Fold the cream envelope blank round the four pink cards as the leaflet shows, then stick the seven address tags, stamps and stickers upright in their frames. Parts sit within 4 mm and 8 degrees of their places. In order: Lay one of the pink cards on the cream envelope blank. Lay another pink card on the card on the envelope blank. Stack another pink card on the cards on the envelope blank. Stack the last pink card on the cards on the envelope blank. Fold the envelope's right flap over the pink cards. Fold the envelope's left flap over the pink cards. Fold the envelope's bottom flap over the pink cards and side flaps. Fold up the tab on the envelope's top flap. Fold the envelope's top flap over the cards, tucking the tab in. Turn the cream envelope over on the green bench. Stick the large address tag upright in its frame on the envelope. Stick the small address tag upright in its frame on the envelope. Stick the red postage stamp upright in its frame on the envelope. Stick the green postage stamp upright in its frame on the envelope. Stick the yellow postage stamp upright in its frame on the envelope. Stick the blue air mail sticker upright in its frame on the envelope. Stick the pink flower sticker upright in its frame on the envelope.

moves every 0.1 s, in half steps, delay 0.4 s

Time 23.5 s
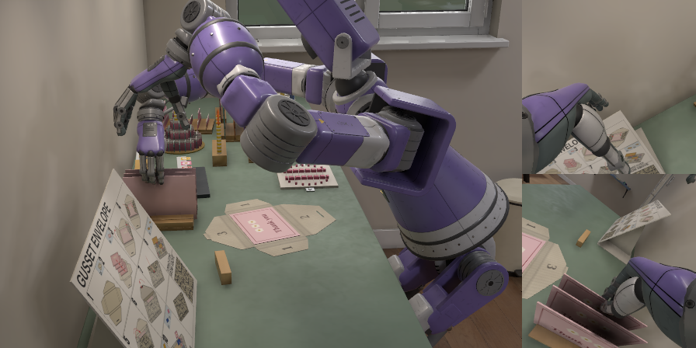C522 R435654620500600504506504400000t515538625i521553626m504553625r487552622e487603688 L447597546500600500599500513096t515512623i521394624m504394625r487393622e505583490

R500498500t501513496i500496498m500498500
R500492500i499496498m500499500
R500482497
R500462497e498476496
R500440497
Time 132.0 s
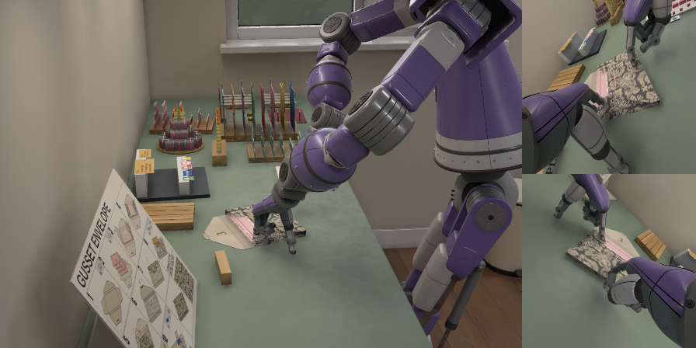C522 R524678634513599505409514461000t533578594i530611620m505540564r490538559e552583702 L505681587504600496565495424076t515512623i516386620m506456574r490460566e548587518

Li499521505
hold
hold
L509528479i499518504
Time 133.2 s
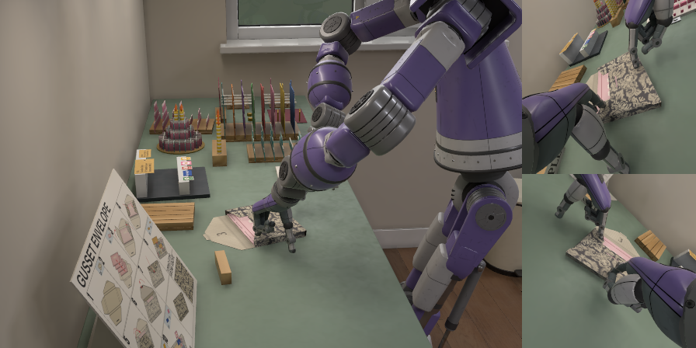C522 R524677633513599505409514460000t533578594i529610621m505540564r490538559e552583702 L505680587503600497565495424072t515512623i515394623m506456574r490460566e548587518

Ri498489503 Li500514503
hold
hold
Li499513503
hold
hold
Li499512503
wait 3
Li499512503
hold
Li500511503
Ri498489504
hold
Li499511503
Li499511503
Li499511503
Li499511503
Li499511503
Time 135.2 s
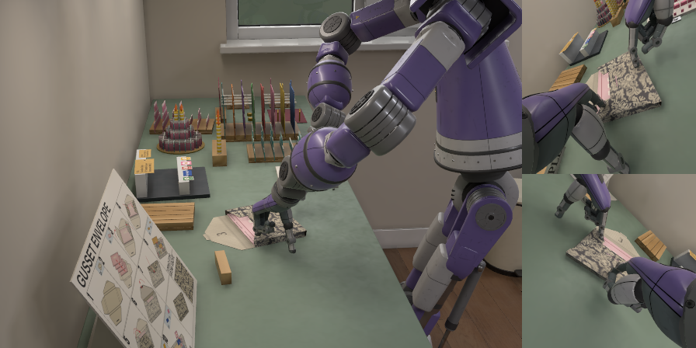C522 R524677633513599505409514460000t533578594i529610622m505540564r490538559e552583702 L505680587503600497565495424073t515512623i516392623m506456574r490460566e548587518

Li499511503
Li499511503
Ri498490503 Li499511503
Li499511503
Li499511503
Li499511503
Li499511503
Ri498490502 Li499511503
Li499511503
Li499511503
Ri498489503
Ri498488503
hold
Ri498487504
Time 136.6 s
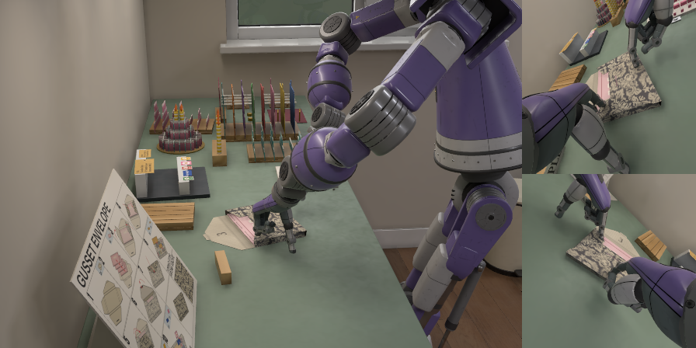C522 R524677633513599505409514460000t533578594i529610621m505540564r490538559e552583702 L505680587504600497565495424073t515512623i515392623m506456574r490460566e548587518

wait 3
L510528480
L511526476489496491500
L512526474i499511503
hold
Ri497488504 L509524479489496491500
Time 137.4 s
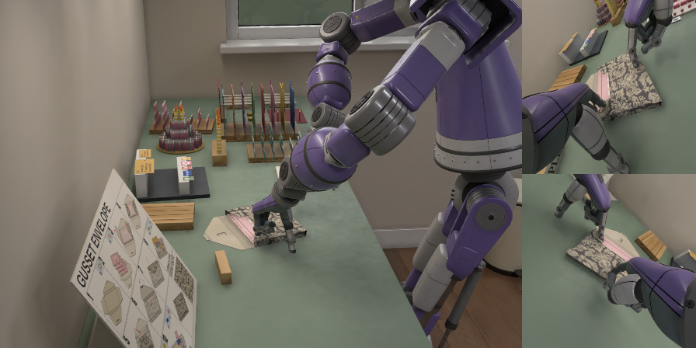C522 R524677633513599505409514460000t533578594i529609621m505540564r490538559e552583702 L505680587504600497565495424073t515512623i515392623m506456574r490460566e548587518

L507522485491496493500i498515504
L503520492494496495500
R506512505i498489504 L501516498494496498500i498516504
R503510505504500495500 L499512502496496499500
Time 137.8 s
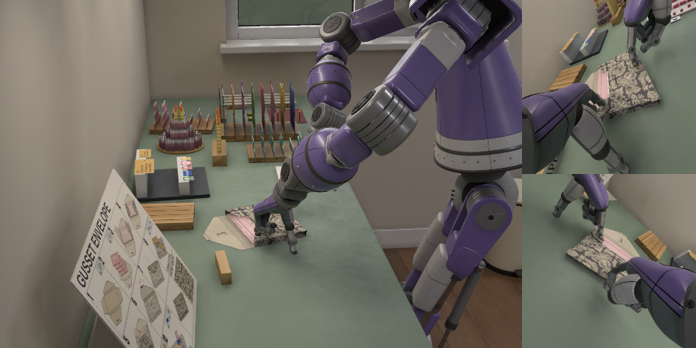C522 R524677633513599505409514460000t533578594i529609621m505540564r490538559e552583702 L506681586504600497565495424075t515512623i516389621m506456574r490460566e549587517

R498500503502500501500 L501512498
R494492501499500507500 L504512495495498496500
R487488495497500510500i498495501 Li500506501
R479490491495500509500e500498497 Li501502500
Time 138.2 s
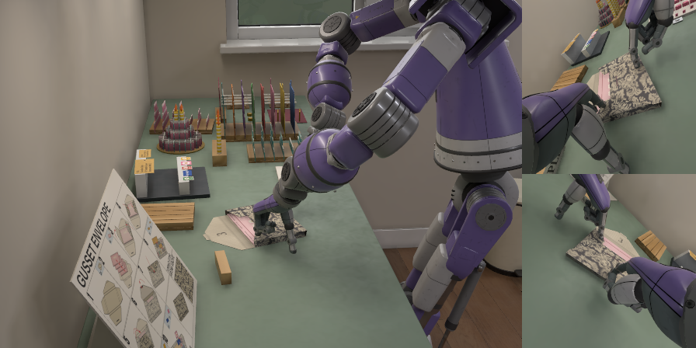C522 R524677633513599505409514460000t533578594i528609622m505540564r490538559e552583702 L505680587502600498566497425072t515512623i515394623m506456574r490460566e550588517

R476502489500500500500i500503499 Li501500499
R474512488505498491500i501504499 Li501498499
R482520491507500485500i501505498 Li501497498
R489518494507500485500i502505498 Li501496498
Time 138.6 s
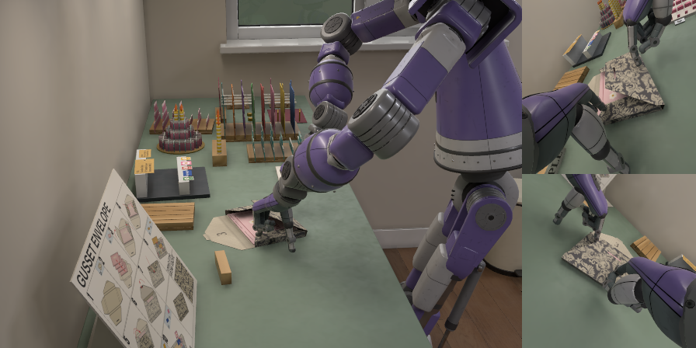C522 R522675632506600503409507460000t533578594i526598625m505540564r490538559e553584703 L505680588501600498567498425069t515512623i514401625m506456574r490460566e550588517

R497516498i502505498 Li502495498
R503520502502500494500i502505499 Li502495498
Ri502504499 Li502495497
Ri502506499 Li502494497
